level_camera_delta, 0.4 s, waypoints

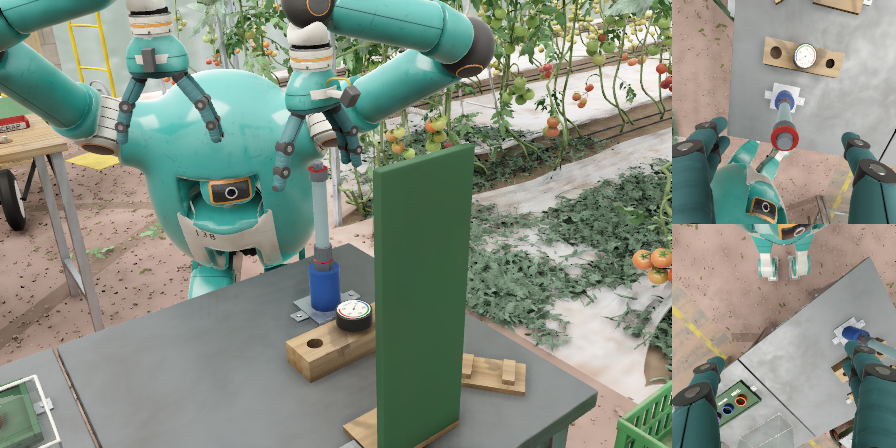R -268 252 902, 0 100 0, 100 0 -1, 126, tips 0 -75 146, 12 74 147, -12 74 147. L -40 299 847, 0 100 1, -73 1 -69, 125, tips 0 73 146, 12 -70 148, -12 -69 147. Base. Camera 542, -2 42 91, 100 4 0

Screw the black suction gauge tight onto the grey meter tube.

L502488499500498500488t500491499i500506499m500506499 B500500500
